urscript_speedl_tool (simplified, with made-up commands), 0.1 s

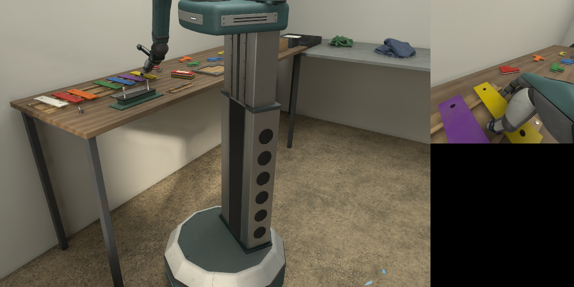R -378 451 1718, -60 79 10, 17 0 99, 40, tips 15 8 124, 15 85 125, 6 43 74. Base. Camera 1325, 0 45 89, 100 1 0

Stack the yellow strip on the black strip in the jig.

speedl(in_tool([0.000, 0.000, 0.000, 0.00, 0.00, 0.00]), a=5)
rq_move(186)
set_thumb([0.000, 0.060, 0.000])
set_index([0.000, -0.060, 0.000])
set_middle([0.000, 0.000, 0.000])
set_base([0.000, 0.000, 0.00])
